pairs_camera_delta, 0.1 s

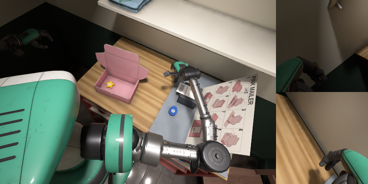R 217 -105 840, -1 36 93, -1 -93 36, 76, tips 15 1 124, 24 92 125, 6 92 126, -10 40 66, -22 39 60. L -530 -290 823, 26 5 96, -52 85 9, 36, tips 15 -21 124, 24 -72 125, 6 -73 125, -10 -40 66, -21 -39 60. Base. Camera 1640, 6 -50 -87

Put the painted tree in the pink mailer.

R: position x=+37 y=-37 z=+36 rotation rx=+6.8 ry=+5.7 rz=+6.8 thumb thumb_x=+0 thumb_y=+0 thumb_z=+0 index index_x=+0 index_y=+0 index_z=+0 middle middle_x=+0 middle_y=+0 middle_z=+0 ring ring_x=+0 ring_y=+0 ring_z=+0 little little_x=+0 little_y=+0 little_z=+0 | L: position x=+0 y=+0 z=+1 grip=+1 thumb thumb_x=+0 thumb_y=+1 thumb_z=+0 index index_x=+0 index_y=+1 index_z=+0 middle middle_x=+0 middle_y=+0 middle_z=+0 ring ring_x=+0 ring_y=-1 ring_z=-1 little little_x=+0 little_y=+0 little_z=+0 | base forward=+0 left=+0 turn_left=+0.0
